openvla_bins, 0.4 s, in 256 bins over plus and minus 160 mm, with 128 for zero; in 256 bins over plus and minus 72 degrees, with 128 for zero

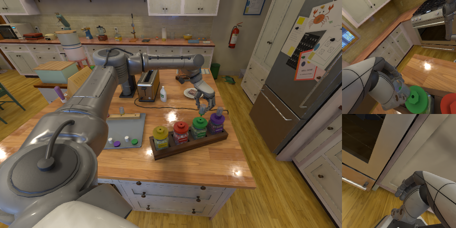R 220 1075 478, 0 76 65, -23 63 -74, 30, tips 15 28 134, 25 74 135, 6 74 135, -11 74 131. L 171 -33 713, 0 77 64, -87 -32 37, 24, tips 15 -29 134, 26 -70 135, 7 -70 135, -11 -46 60. Base. Head 35 40. Camera 1602, 0 -76 -65

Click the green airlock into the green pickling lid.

128 128 128 128 128 128 73 128 128 128 128 128 128 128 128 128 128 128 128 128 139 138 126 128 128 23 128 128 128 128 128 128 128 128 128 128 128 128 128 128 128 128 128
